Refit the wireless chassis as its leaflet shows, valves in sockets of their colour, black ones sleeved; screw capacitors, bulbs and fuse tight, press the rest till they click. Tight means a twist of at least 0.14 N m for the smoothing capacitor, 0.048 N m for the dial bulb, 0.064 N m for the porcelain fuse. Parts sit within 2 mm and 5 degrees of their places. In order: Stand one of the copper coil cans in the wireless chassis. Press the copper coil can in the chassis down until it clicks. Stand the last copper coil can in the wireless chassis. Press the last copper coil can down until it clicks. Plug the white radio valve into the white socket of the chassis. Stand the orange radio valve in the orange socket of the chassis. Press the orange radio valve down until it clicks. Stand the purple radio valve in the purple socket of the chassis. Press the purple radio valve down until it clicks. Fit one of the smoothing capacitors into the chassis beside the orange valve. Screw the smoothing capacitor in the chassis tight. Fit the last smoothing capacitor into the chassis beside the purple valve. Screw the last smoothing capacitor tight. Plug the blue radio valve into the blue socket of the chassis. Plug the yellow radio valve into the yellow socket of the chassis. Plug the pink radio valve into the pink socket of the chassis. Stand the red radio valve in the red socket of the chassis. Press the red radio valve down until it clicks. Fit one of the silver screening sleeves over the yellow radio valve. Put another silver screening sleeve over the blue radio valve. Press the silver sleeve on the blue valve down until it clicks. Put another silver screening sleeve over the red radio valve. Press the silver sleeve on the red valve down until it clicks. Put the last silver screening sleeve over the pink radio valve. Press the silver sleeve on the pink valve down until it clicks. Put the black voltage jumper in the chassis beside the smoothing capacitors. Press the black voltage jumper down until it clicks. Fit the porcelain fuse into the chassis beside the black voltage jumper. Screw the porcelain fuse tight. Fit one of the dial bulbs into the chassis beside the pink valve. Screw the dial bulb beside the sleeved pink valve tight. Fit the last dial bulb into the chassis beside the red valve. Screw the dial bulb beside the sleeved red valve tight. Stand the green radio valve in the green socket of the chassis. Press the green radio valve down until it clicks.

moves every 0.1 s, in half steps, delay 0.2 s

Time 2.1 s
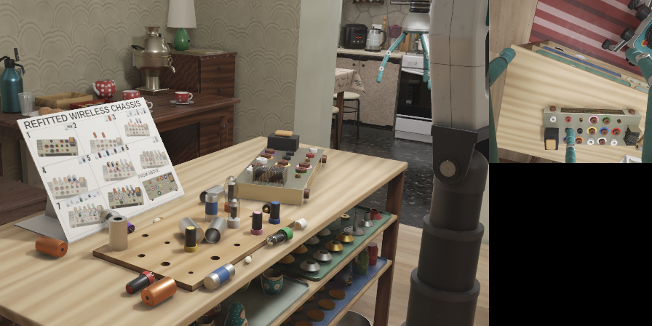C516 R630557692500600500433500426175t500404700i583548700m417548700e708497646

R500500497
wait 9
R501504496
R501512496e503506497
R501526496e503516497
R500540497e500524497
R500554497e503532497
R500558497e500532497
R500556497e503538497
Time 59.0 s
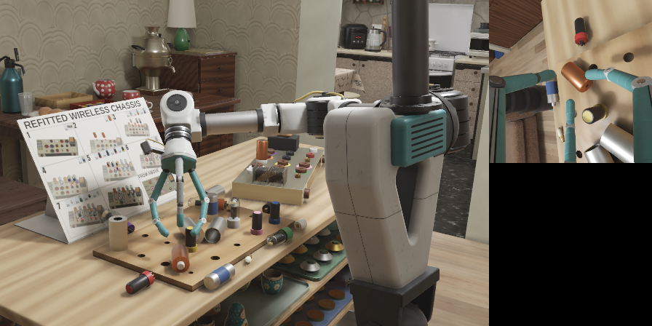C516 R472616529510571430490571570052t500467700i528516699m472516699e553569594

R504550477499500501500
R502540480
R502526486e500504500
hold
hold
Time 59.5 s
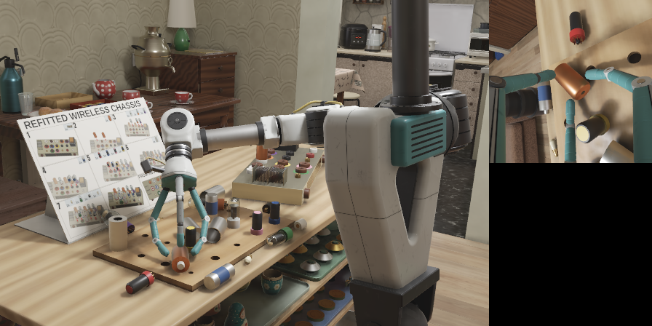C516 R472625525510570429491572569052t500467700i528516699m472516699e553574593

hold
hold
Rt500503500i498499500m502499500
Rt500509500i493496500m507496500
Rt500502500i499500500m502499500
Rt500506499i493496499m507496499
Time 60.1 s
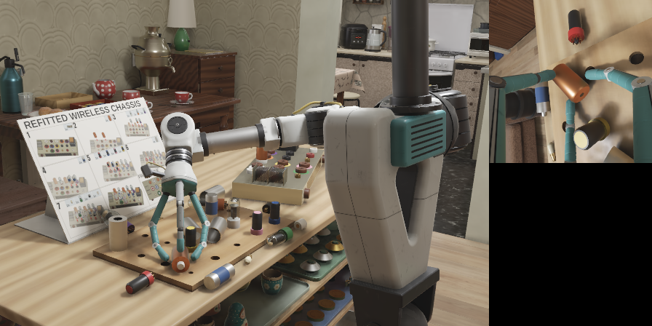C516 R472626524509570429491572569050t500469700i527516699m473515699e553573593

Rt500507498i492495498m509495498
Rt500510497i489494497m511494497
Rt500509498i488494497m512494497
Rt500509498i487494496m513493496
R501500499i485493496m515492495
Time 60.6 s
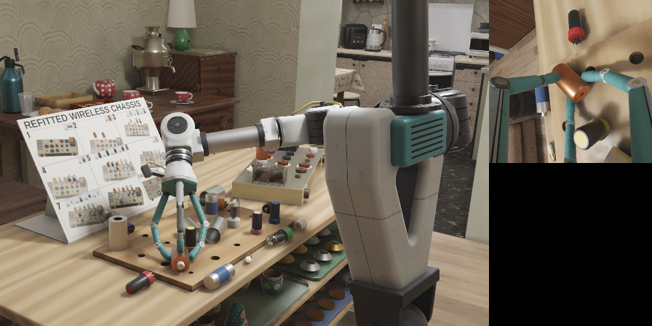C516 R472626524509570429491572569036t500477698i522512699m479512699e553573593

R500492500t500509498i484493496m516492495
R500480500t500510497i482492495m518491494
R499466501t500510497
R499454504t500508498i482493494m520493494
R498450509t500505499i481493494
R498454509i481494494m521494494
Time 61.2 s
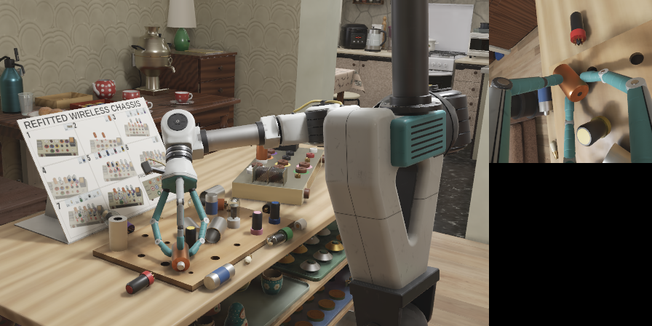C516 R472623525509570429491572569032t500481697i521511699m478510699e553571594

R499468507
Ri480494494m520495494
Ri480495494
Rm520495494
Ri480496494
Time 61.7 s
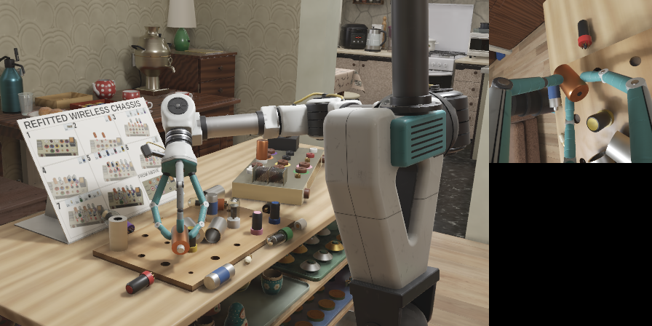C516 R472616526509570429491571569032t500481697i521511699m479511699e553568594

Rt500504499m520496494
R501490496i481496494
R500470497501500499500
R501440501504500498500
R503414508507500498500t500503500i480496494m520496494
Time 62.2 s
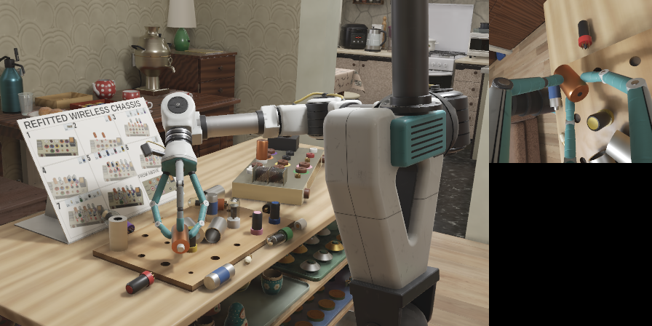C516 R472615526509570429491572569032t500481697i521512699m479512699e553568595

R510406525513500498500
R517416547517502496500t500502500e512428511
R526438579524502494500m521496494e523426513
R534458609532504494500
R541474634542506492500i480496494
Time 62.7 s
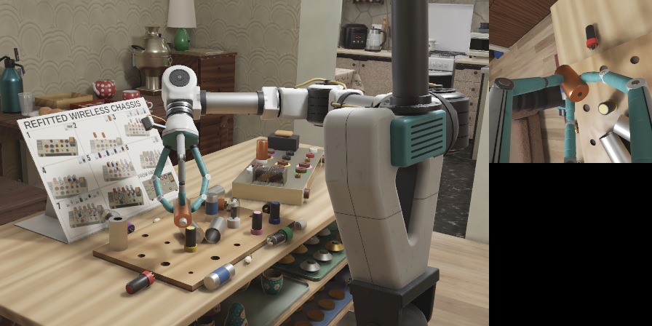C516 R474599532510575434492566574032t500481698i521512699m479512699e554556596

R546482646551506492500t500501500m521497494
R547486652553508491500
R548490653555508493500e544430507
R548492653556508494500
R550494652556508494500
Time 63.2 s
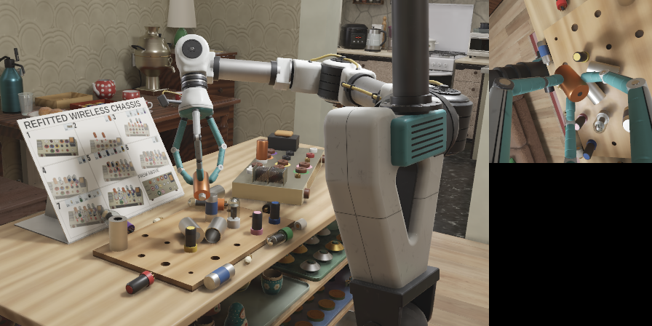C516 R482595561512590459499542591032t500481698i521512699m479512699e563543599

R550494652558510495500
R550494652556510497500
R550496652557510500500
R550496652557510500500
R548498653557510502500e554472503
